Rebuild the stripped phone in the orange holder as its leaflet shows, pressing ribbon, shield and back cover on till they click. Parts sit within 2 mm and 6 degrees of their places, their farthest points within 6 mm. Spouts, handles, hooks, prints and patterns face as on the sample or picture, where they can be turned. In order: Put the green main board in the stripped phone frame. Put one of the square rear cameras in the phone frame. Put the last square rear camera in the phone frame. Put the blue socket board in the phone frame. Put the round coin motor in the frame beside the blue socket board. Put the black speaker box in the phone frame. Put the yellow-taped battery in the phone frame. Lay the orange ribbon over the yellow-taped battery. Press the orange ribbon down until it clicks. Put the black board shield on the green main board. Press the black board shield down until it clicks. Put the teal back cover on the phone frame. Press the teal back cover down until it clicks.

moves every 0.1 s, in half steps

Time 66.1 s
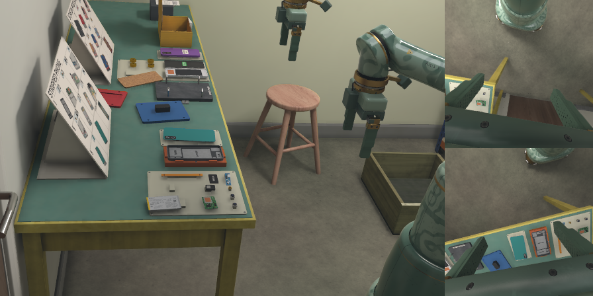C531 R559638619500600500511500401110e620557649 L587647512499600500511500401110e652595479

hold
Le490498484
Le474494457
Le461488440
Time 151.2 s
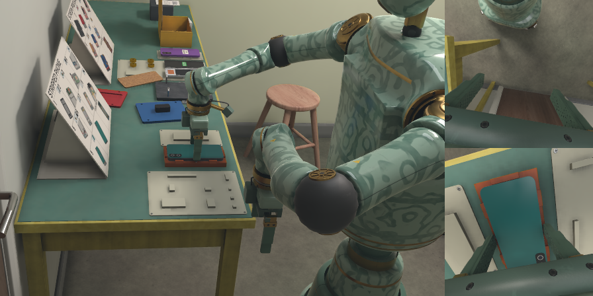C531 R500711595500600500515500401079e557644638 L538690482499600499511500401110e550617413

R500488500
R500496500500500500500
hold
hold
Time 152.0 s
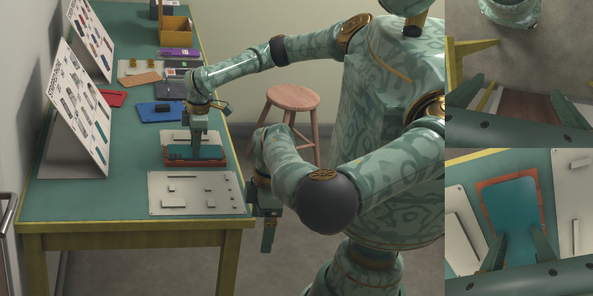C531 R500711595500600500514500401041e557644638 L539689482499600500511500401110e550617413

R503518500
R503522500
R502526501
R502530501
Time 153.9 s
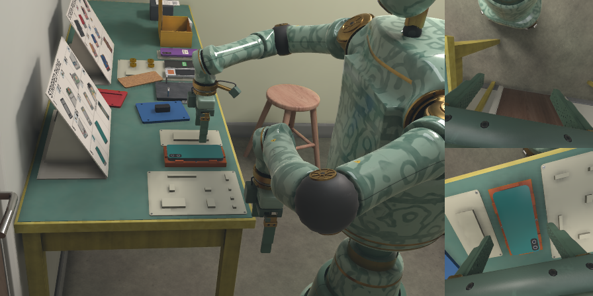C531 R503694595499600500515500401104e558636643 L538689482499600499511500401110e550617413

R539430494
R534450495
R522468495500500497500
R513484498
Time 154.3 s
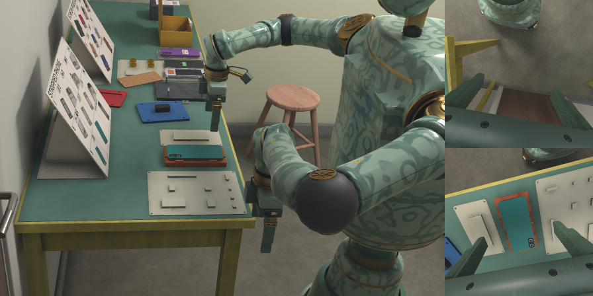C531 R509684594499600500514500401110e560630646 L538689482499600499511500401110e550617413

hold
hold
hold
hold
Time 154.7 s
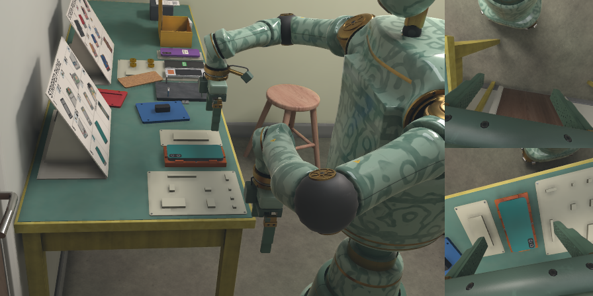C531 R510684594499600500514500401110e560630647 L538689482499600499511500401110e550617413

hold
hold
hold
hold
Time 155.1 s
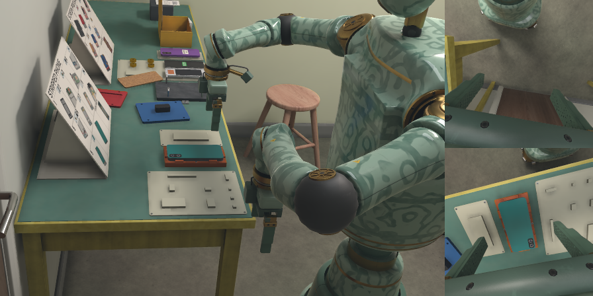C531 R510684594499600500514500401110e560630646 L538689482499600499511500401110e550617413

done
